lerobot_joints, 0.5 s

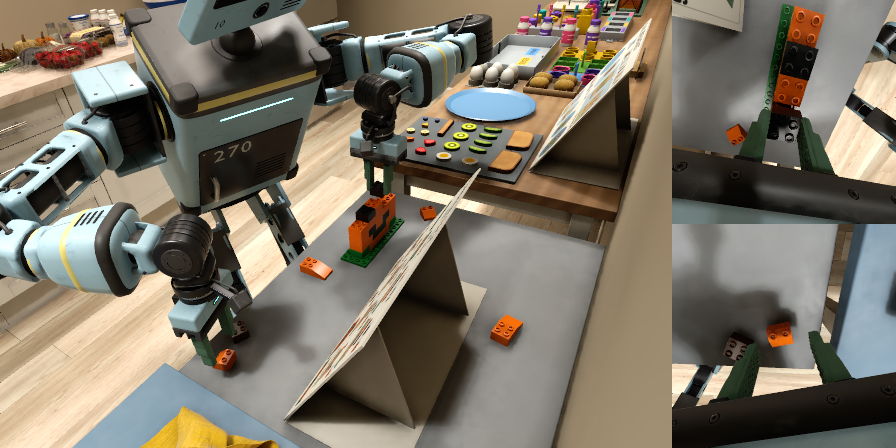R joints 110 57 -84 112 -98 88 17, 481 -280 63, 1 1 -100, 61 -79 0, 55. L joints 134 47 -99 136 95 -84 21, 359 171 129, -1 0 -100, -92 -39 1, 31. Torso joints 330. Base. Camera 1032 -372 652, -69 43 -58, 58 81 -8
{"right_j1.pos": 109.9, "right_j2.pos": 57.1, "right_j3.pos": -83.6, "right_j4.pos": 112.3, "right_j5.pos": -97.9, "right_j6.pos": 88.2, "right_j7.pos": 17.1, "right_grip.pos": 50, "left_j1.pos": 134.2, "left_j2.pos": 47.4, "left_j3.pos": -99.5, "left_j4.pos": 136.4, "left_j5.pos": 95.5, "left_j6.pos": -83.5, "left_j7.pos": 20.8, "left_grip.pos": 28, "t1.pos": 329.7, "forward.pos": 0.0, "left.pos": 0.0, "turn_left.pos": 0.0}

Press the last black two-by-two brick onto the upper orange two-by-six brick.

{"right_j1.pos": 109.8, "right_j2.pos": 57.1, "right_j3.pos": -83.6, "right_j4.pos": 112.3, "right_j5.pos": -97.9, "right_j6.pos": 88.2, "right_j7.pos": 17.1, "right_grip.pos": 50, "left_j1.pos": 132.2, "left_j2.pos": 47.3, "left_j3.pos": -100.7, "left_j4.pos": 136.5, "left_j5.pos": 92.5, "left_j6.pos": -82.6, "left_j7.pos": 20.6, "left_grip.pos": 0, "t1.pos": 329.7, "forward.pos": -0.1, "left.pos": 0.1, "turn_left.pos": 0.0}
